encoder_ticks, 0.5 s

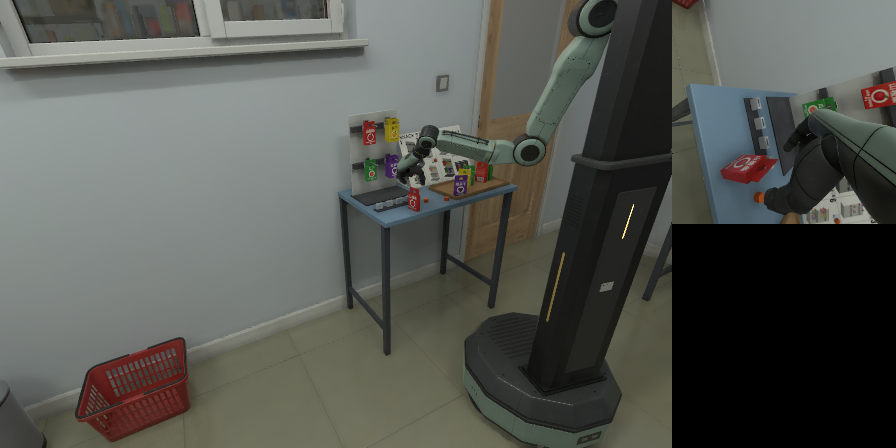R joints -60 11 93 -33 -80 7, 450 390 135, 26 -42 -87, 76 65 -9, 44, tips 19 13 148, 19 100 150, 8 53 90, -13 49 80. Torso joints 783. Base. Camera -875 985 622, 89 -16 -43, -21 -98 -8
1369,2176,3110,1668,1143,2128,44,19,13,148,19,100,150,8,53,90,-13,49,80,783,0,0,2048

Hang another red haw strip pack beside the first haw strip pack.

1302,2239,2953,1481,1060,2358,44,19,13,149,19,100,150,8,53,89,-13,49,79,783,0,0,2048
